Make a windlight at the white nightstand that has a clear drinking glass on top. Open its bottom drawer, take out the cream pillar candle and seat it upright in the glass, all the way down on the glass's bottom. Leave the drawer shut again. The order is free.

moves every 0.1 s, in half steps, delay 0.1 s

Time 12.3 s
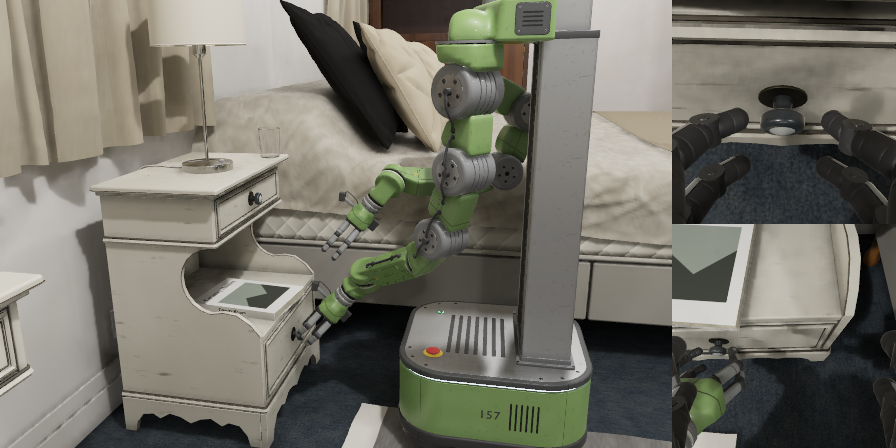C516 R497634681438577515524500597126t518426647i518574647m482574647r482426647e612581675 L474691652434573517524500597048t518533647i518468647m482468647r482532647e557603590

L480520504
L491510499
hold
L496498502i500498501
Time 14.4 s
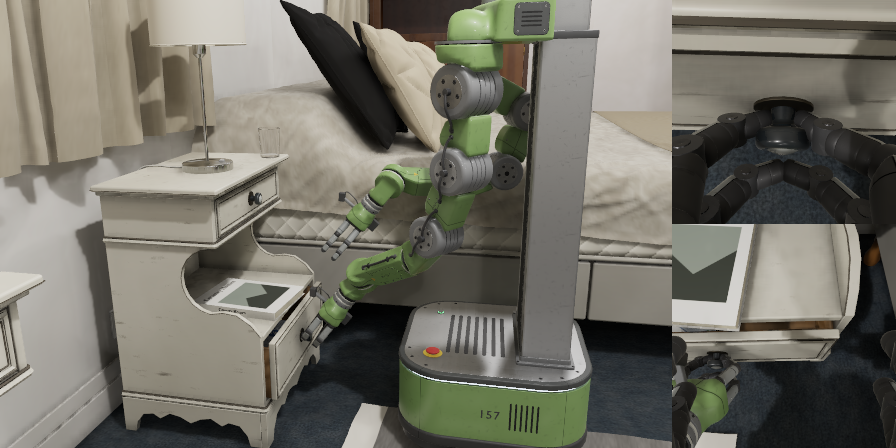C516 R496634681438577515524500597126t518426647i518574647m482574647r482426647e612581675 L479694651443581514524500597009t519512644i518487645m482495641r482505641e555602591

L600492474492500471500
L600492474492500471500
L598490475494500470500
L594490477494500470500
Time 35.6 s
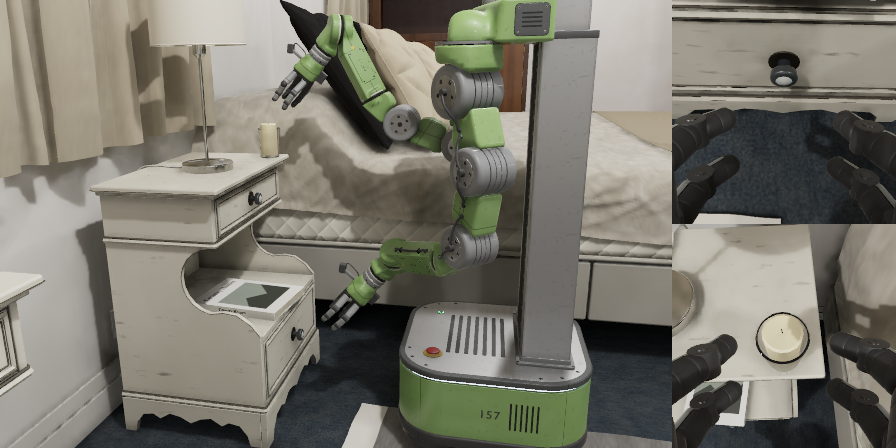C516 R464532706436575517526500597062t518461647i518539647m482539647r482461647e544548685 L494675647434573517525500597065t519540646i518460646m482460647r482540647e569602572

R574488479502500510500e537530490 Le498496501
R551492487502500506500e531514491
R527496493501500502500e520502496
Re506498499
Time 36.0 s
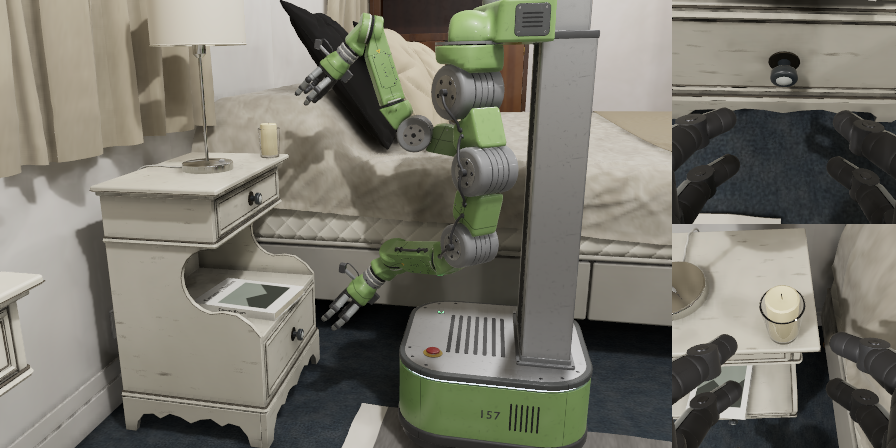C516 R478529703430569519526500597062t518461647i518539647m482539647r482461647e553555683 L494675647434573517525500597065t519540646i518460646m482460647r482540647e569602572

R502500499
hold
hold
hold
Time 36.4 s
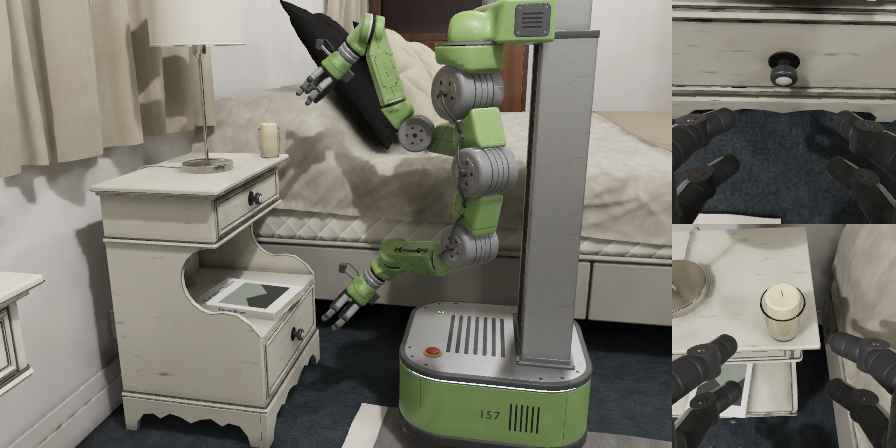C516 R479529703430569518526500597062t518461647i518539647m482539647r482461647e554555683 L494675647434573517525500597065t519540646i518460646m482460647r482540647e569602572

hold
hold
hold
hold
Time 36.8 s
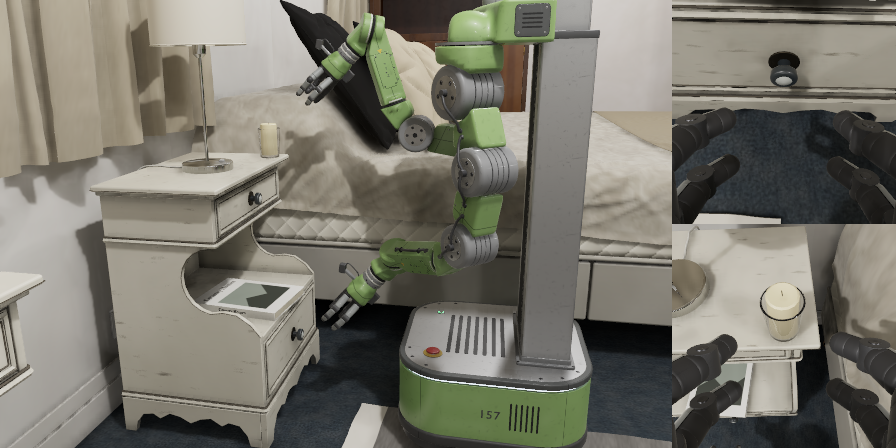C516 R479529703430569518526500597062t518461647i518539647m482539647r482461647e554555683 L494675647434573517525500597065t519540646i518460646m482460647r482540647e569602572

hold
hold
hold
hold
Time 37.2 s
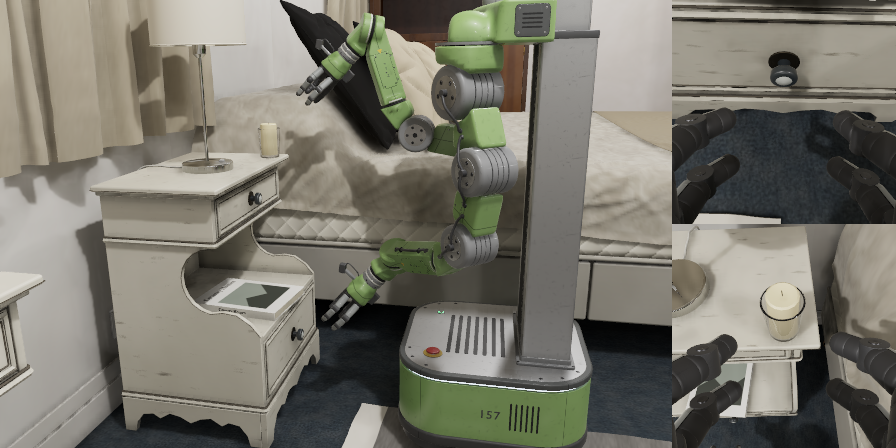C516 R479529702430569518526500597062t518461647i518539647m482539647r482461647e554555683 L494675647434573517525500597065t519540646i518460646m482460647r482540647e569602572

done
